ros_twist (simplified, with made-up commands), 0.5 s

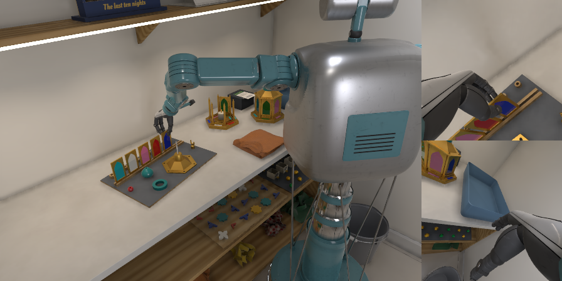R 399 -253 142, 0 0 -100, 100 0 0, 96, tips 15 -12 123, 21 106 124, 4 106 125. L 320 654 111, 2 3 -100, -66 -75 -4, 18, tips 15 -30 124, 21 -63 125, 4 -63 125. Base. Camera -878 512 733, 87 -4 -50, -8 -100 -6

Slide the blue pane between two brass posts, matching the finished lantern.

right_twist: {linear: {x: 0.000, y: 0.000, z: 0.000}, angular: {x: 0.00, y: 0.00, z: 0.00}}
right_gripper: {position: 0.096}
right_thumb: {thumb_x: 0.000, thumb_y: 0.000, thumb_z: 0.000}
right_index: {index_x: 0.000, index_y: 0.000, index_z: 0.000}
right_middle: {middle_x: 0.000, middle_y: 0.000, middle_z: 0.000}
left_twist: {linear: {x: 0.000, y: 0.001, z: -0.001}, angular: {x: -0.01, y: 0.01, z: 0.00}}
left_gripper: {position: 0.010}
left_thumb: {thumb_x: 0.000, thumb_y: -0.009, thumb_z: 0.000}
left_index: {index_x: 0.000, index_y: 0.008, index_z: 0.000}
left_middle: {middle_x: 0.000, middle_y: 0.010, middle_z: 0.000}
cmd_vel: {linear: {x: 0.000, y: 0.000}, angular: {z: 0.000}}
